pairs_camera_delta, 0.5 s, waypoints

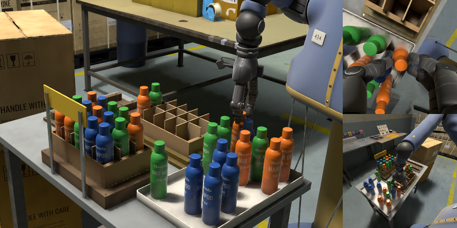R 205 -1 1368, -3 91 40, 42 -35 83, 30, tips 0 -27 176, 15 26 178, -15 26 178. Base. Camera 706, 3 -91 -40

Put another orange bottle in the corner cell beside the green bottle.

position x=+1 y=-1 z=+0 rotation rx=+0.0 ry=-0.1 rz=+0.1 grip=-10 thumb thumb_x=+0 thumb_y=+4 thumb_z=+0 index index_x=+0 index_y=-6 index_z=+0 middle middle_x=+0 middle_y=-4 middle_z=+0 | base forward=+0 left=+0 turn_left=+0.0
